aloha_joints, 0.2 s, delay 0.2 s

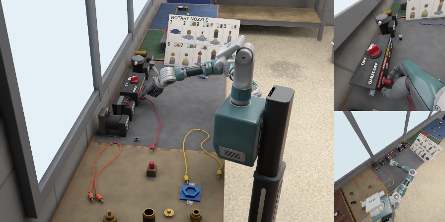R joints 89 63 -97 98 49 -61 144, 660 -316 57, 60 40 -69, 25 -92 -31, 16, tips 17 23 125, 15 64 125, 6 43 74, -10 41 65, -21 40 58. Torso joints 614. Base. Camera -310 1356 1128, 38 -77 -52, -89 -45 0
[1.561, 1.106, -1.700, 1.714, 0.858, -1.067, 2.507, 0.16, 0.017, 0.023, 0.125, 0.015, 0.064, 0.125, 0.006, 0.043, 0.074, -0.010, 0.041, 0.065, -0.021, 0.040, 0.058, 0.614, 0.000, 0.000, 0.000]

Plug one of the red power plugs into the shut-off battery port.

[1.503, 1.184, -1.703, 1.762, 0.792, -0.951, 2.522, 0.08, 0.015, 0.029, 0.124, 0.015, 0.063, 0.125, 0.006, 0.043, 0.074, -0.010, 0.040, 0.065, -0.021, 0.039, 0.059, 0.614, 0.000, 0.000, -0.001]
